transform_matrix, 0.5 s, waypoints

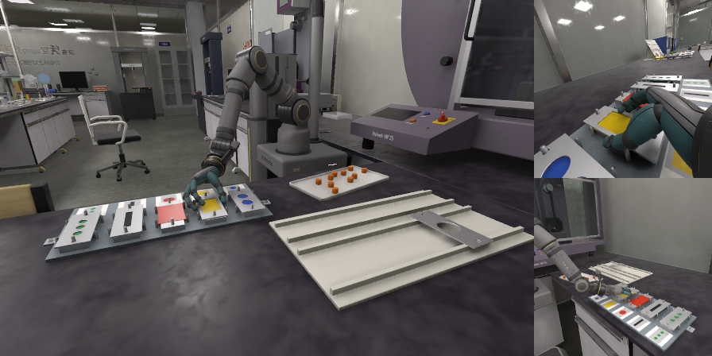R 436 -411 830, 83 12 -55, 23 -96 13, 51, tips 13 6 104, 18 62 104, 3 78 105. Base. Camera 1048 -503 1112, -87 34 -35, 37 93 -1
matrix: 0.511 0.230 0.828 0.436 0.233 -0.965 0.124 -0.411 0.827 0.130 -0.547 0.830; gripper: 0.051; thumb: 0.013 0.006 0.104; index: 0.018 0.062 0.104; middle: 0.003 0.078 0.105
base: 0.000 0.000 0.000

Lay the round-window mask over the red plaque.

matrix: 0.508 0.229 0.830 0.438 0.228 -0.965 0.127 -0.408 0.831 0.125 -0.543 0.837; gripper: 0.068; thumb: 0.013 -0.001 0.104; index: 0.018 0.079 0.105; middle: 0.003 0.079 0.105
